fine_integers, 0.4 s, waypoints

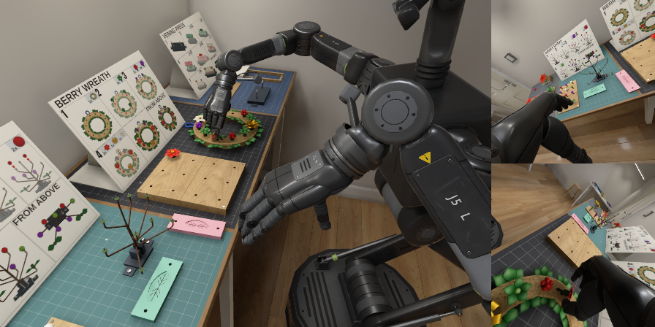R 527 -270 68, 15 -4 -99, 23 97 0, 23, tips 15 20 124, 15 74 125, 6 43 74, -10 40 66, -21 39 59. L 402 337 271, 0 0 -100, -100 0 0, 96, tips 15 12 123, 21 -106 124, 4 -106 125, -13 -107 122, -28 -104 102. Base. Camera 480 663 633, -4 -80 -61, -100 4 2
52721,-27018,6816,3468,29684,-316,2296,1512,2046,12425,1541,7355,12503,644,4331,7398,-976,4005,6578,-2127,3897,5944,40156,33711,27119,22209,-22204,-29,9600,1507,1199,12309,2108,-10567,12423,401,-10620,12530,-1252,-10689,12155,-2813,-10438,10221,0,0,0

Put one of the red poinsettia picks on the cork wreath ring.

52984,-27118,4508,3506,29681,-311,2335,1528,1987,12466,1559,7299,12565,644,4332,7410,-1064,4010,6586,-2057,3898,5967,40143,33734,27111,22215,-22211,-19,9600,1507,1198,12309,2108,-10566,12423,401,-10620,12530,-1252,-10689,12155,-2813,-10438,10221,-100,0,-3
